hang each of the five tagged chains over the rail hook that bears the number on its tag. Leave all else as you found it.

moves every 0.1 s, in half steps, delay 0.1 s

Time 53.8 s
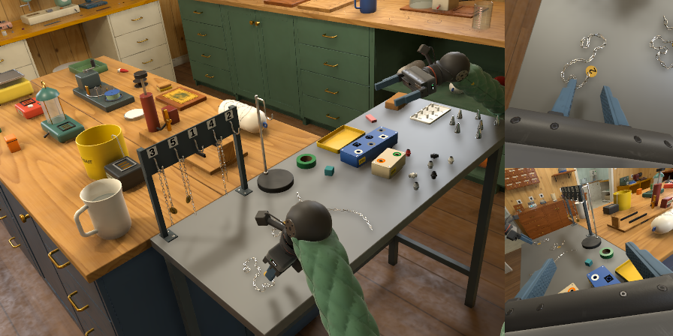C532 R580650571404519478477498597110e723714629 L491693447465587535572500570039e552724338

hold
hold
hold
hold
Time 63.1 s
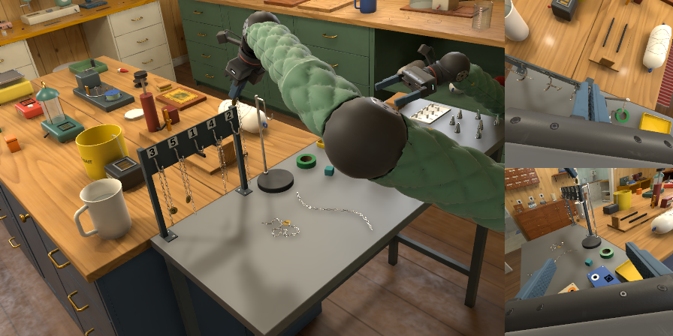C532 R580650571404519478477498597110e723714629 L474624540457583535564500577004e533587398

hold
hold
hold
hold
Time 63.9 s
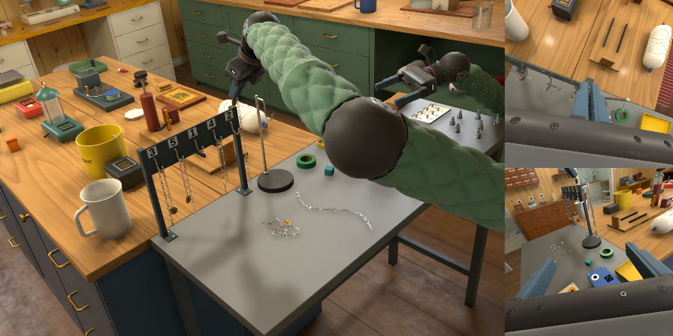C532 R580650571404519478477498597110e723714629 L474624540457583535564500577004e533587398

hold
hold
hold
hold
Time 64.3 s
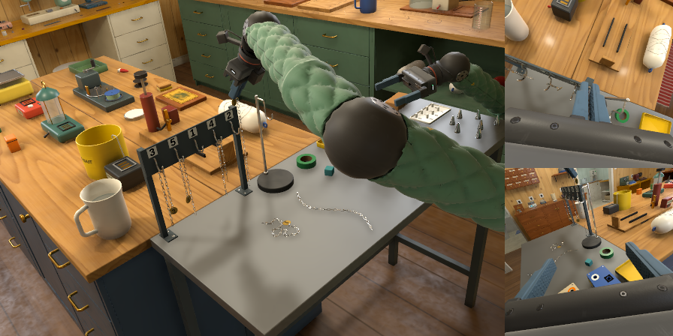C532 R580650571404519478477498597110e723714629 L474624540457583535564500577004e533587398

hold
hold
hold
hold
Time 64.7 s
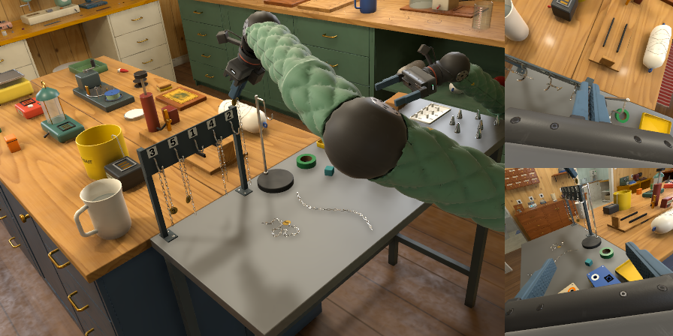C532 R580650571404519478477498597110e723714629 L474624540457583535564500577004e533587398

hold
hold
hold
hold
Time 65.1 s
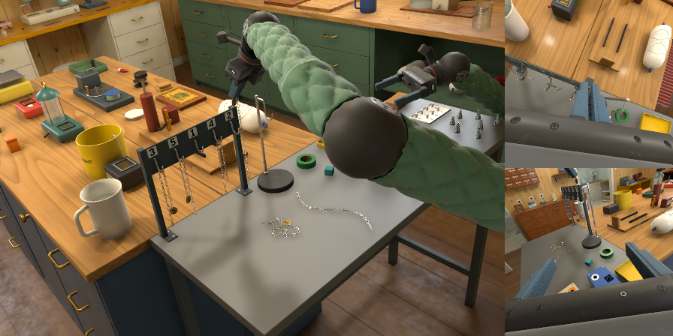C532 R580650571404519478477498597110e723714629 L474624540457583535564500577004e533587398

hold
hold
hold
hold
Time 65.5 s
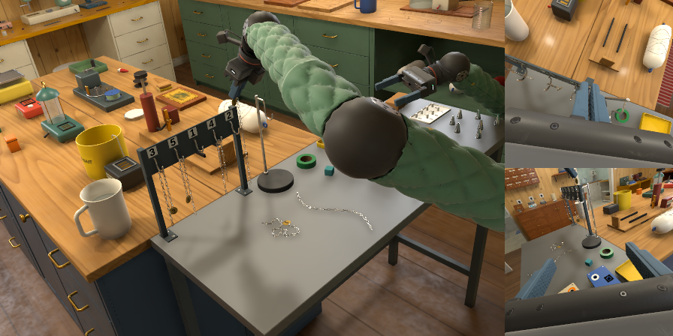C532 R580650571404519478477498597110e723714629 L474624540457583535564500577004e533587398

hold
hold
L497496495
L489496487
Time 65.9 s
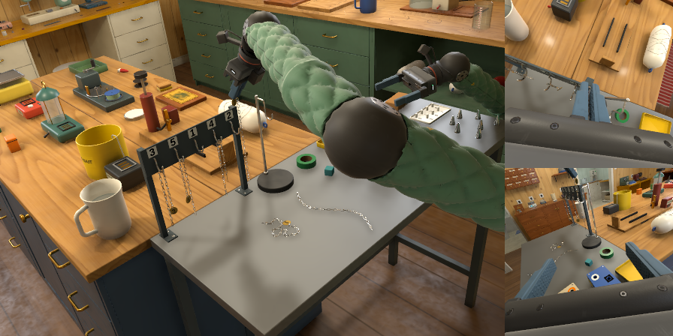C532 R580650571404519478477498597110e723714629 L474624540457583535564500577004e533587398

L475496477
L463498467
L455506455e484530486
L452516444e481538476
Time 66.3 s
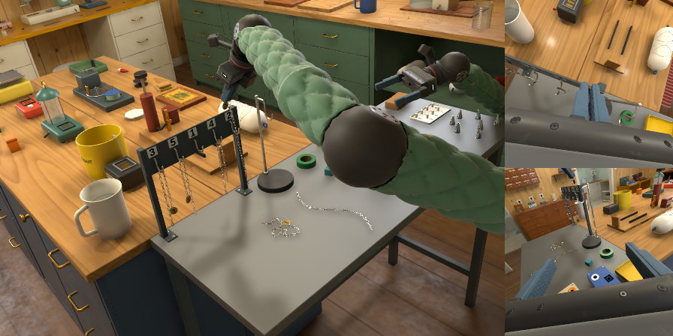C532 R580650571404519478477498597110e723714629 L467624535457583535564500577004e532589396

L463530434501500502500e484544459
L484542428
L514554433502500504500
L533562446504500503500
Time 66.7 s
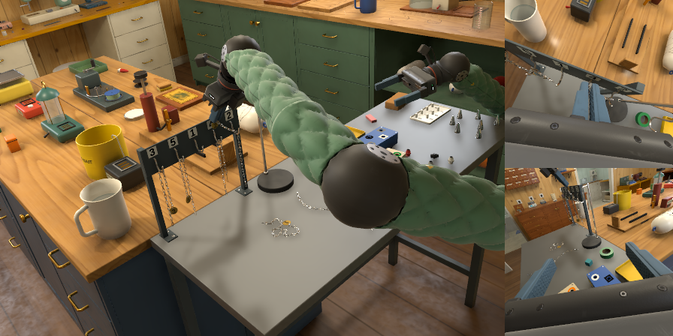C532 R580650571404519478477498597110e723714629 L461632521456582536564500577005e530597384

L544572467504500503500
L545580487502500504500e488538479
L538582514502500504500e484524508
L530576534502500504500e482508531
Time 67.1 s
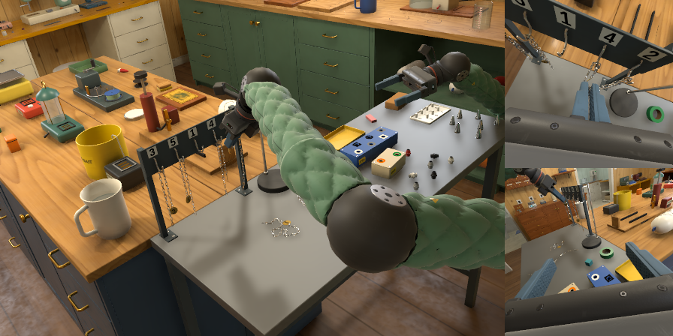C532 R580650571404519478477498597110e723714629 L470651516454580538564500577005e528608373

R503498501 L519560542
L510542542503500501500
L504524531503500501500
L503512519503500501525
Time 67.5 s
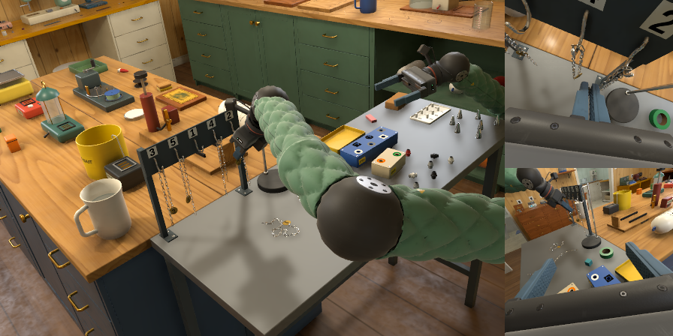C532 R580651571404519478477498597110e723714629 L472661524453579539564500577005e527607378

L502500508
R504496498
hold
hold
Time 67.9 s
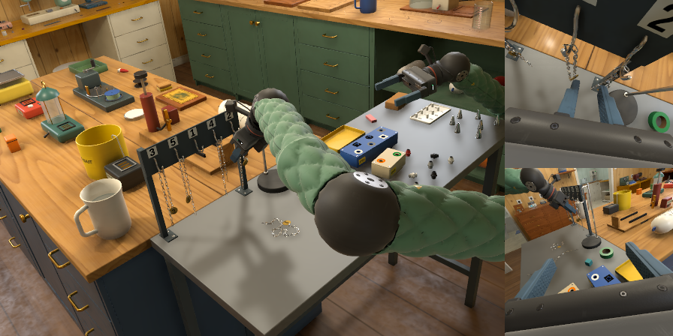C532 R580650571404519478477498597110e723714629 L471662526453579540564500577030e526606380

hold
hold
hold
L511498490498500501503
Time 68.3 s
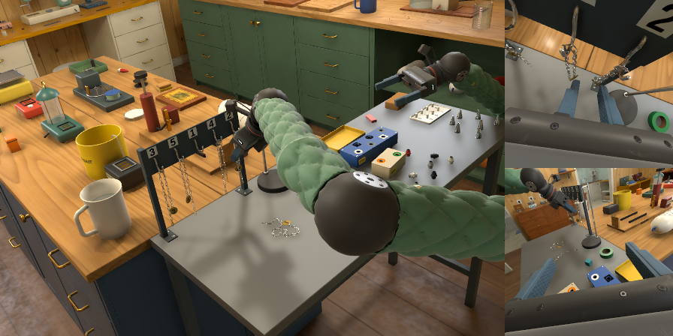C532 R580650571404519478477498597110e723714629 L471662526453579540564500577030e526606381

L522500478497498499505
L541506457
L557516440498496496503
L570530425495496494500e504542445
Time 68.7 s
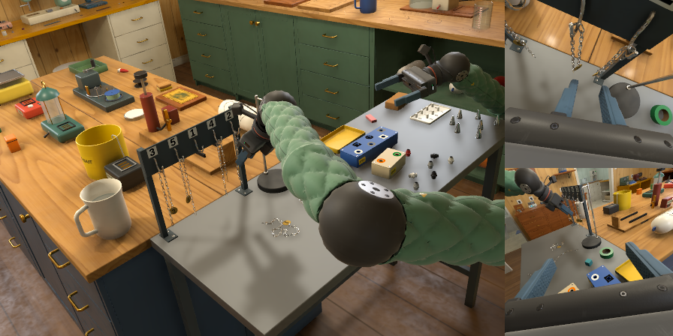C532 R580650571404519478477498597110e723714629 L479664518453580538562500578037e528610372

L576538424494494492500e503550443
L577548426494494492500e503554447
L575554427493494490500e504556449
L571560431491494491500e501558457
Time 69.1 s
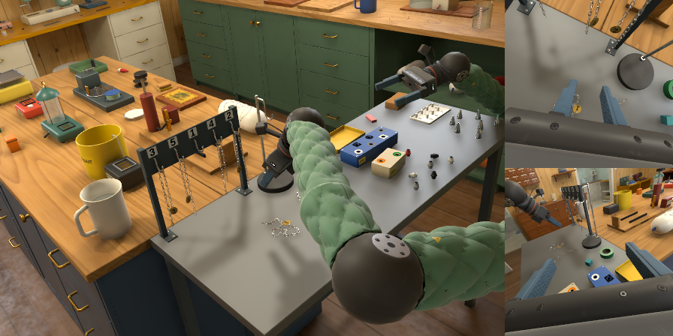C532 R580650571404519478477498597110e723714629 L492672505455583534560500580038e529619362

L568568435492494493503
L553572449495496494500
L538568463497496495500
L517552480
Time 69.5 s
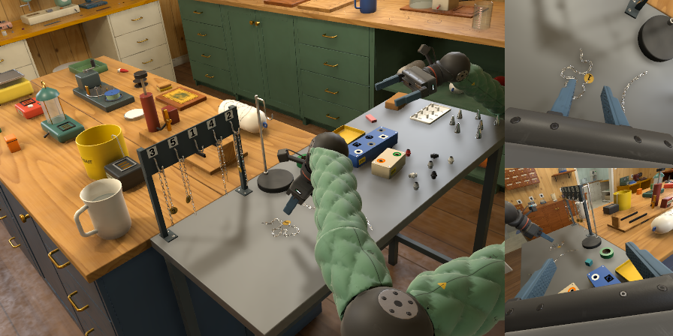C532 R580650571404519478477498597110e723714629 L504687493458586529557500582041e530634352

L507534492
L502514499
hold
hold
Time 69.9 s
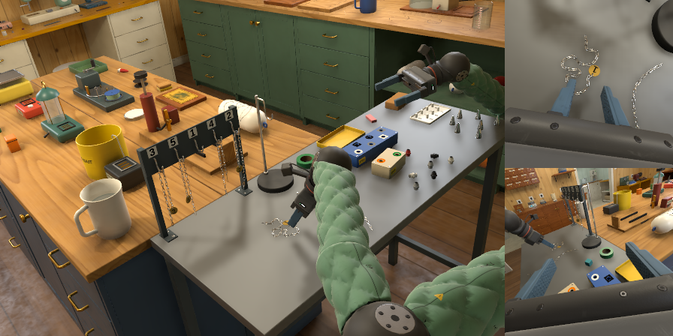C532 R580650571404519478477498597110e723714629 L505693492459587528556500583041e529639350

hold
L504496498
hold
hold
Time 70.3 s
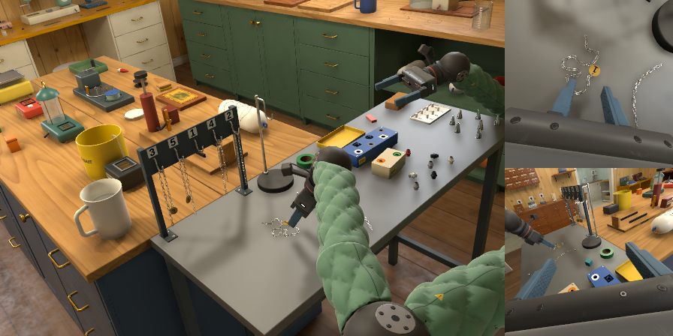C532 R580650571404519478477498597110e723714629 L505693492459587528556500583041e529639350

hold
hold
hold
hold
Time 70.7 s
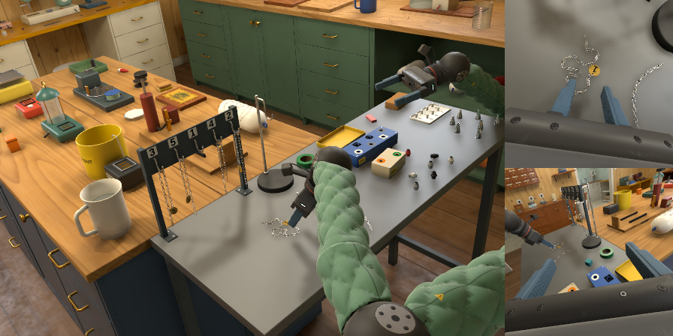C532 R580650571404519478477498597110e723714629 L505693492459587528556500583041e529639350

hold
hold
hold
hold
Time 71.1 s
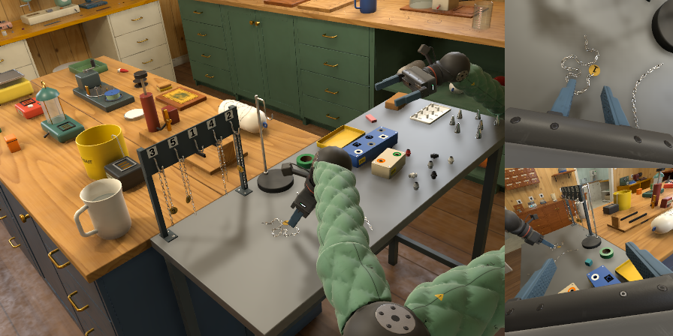C532 R580650571404519478477498597110e723714629 L505693492459587528556500583041e529639350

hold
hold
hold
hold
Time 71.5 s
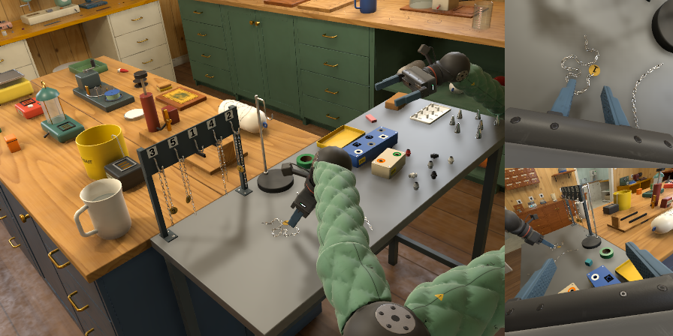C532 R580650571404519478477498597110e723714629 L505693492459587528556500583041e529639350

hold
hold
hold
hold
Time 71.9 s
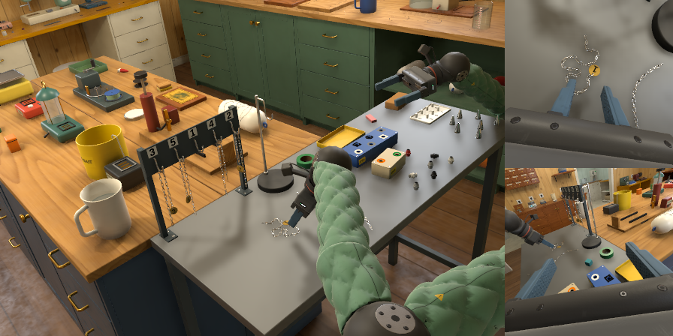C532 R580650571404519478477498597110e723714629 L505693492459587528556500583041e529639350

hold
L498500501498496501481
L494504505498492501500
L490508507500486500500
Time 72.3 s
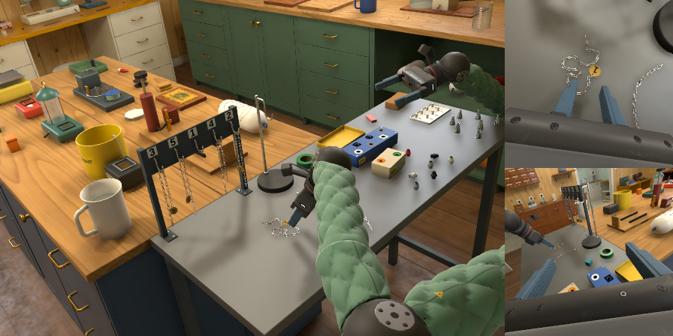C532 R580650571404519478477498597110e723714629 L505694492458587527555500584024e529638350

L490512507500484500500
L491516504500484500500
L496518504500488500500
L498516501
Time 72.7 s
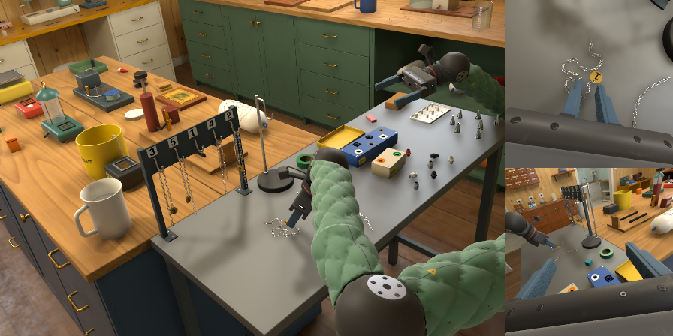C532 R580650571404519478477498597110e723714629 L502697493456587522546500589022e528632355

L500510500
L502506499
hold
L504498498
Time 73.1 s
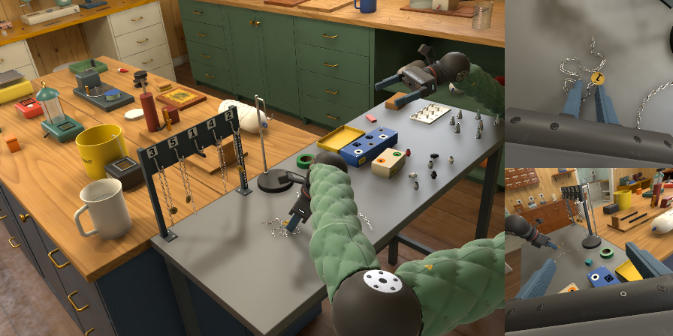C532 R580650571404519478477498597110e723714629 L502700494456587522544500590022e527631357

L504498498500500500478
hold
hold
hold
hold
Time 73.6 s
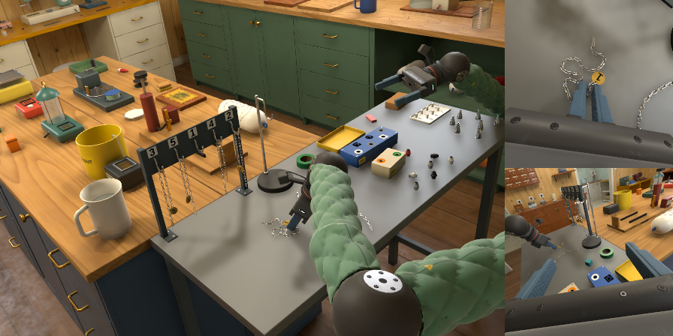C532 R580650571404519478477498597110e723714629 L502700493456587522544500590005e527631357

hold
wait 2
L500484500
L498468501
L494440501e503484505
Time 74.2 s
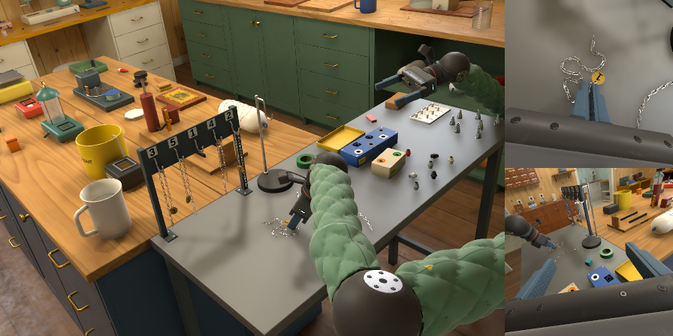C532 R580651571404519478477498597110e723714629 L502698494456587522545500590005e528630357

L489416501e504478504
L485396501501500502500
L483388502502502504500
L483382502502504504500
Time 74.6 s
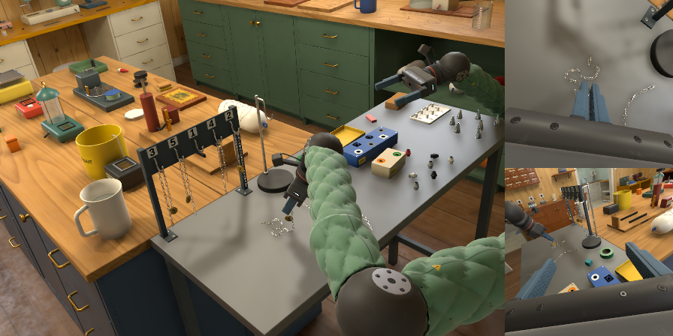C532 R580650571404519478477498597110e723714629 L499681494455587523545500589005e530626355

L484384504501506502500
L482380504502506504500e512456510
L484382504502506504500e510460511
L484384504502506504500e509460513
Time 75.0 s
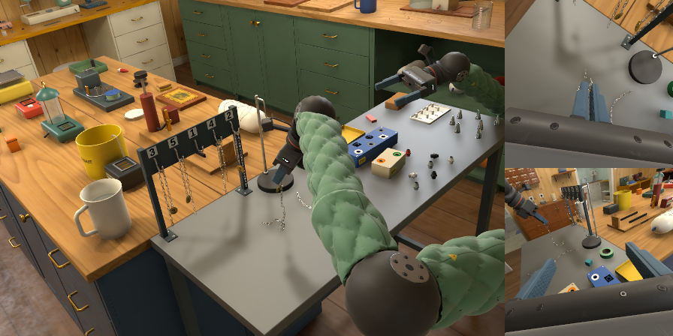C532 R580650571404519478477498597110e723714629 L495658495455585525548500588005e533619355

L479386506502506504500
L468394512503506505500
L455406518503506505500
L436428528502506504500
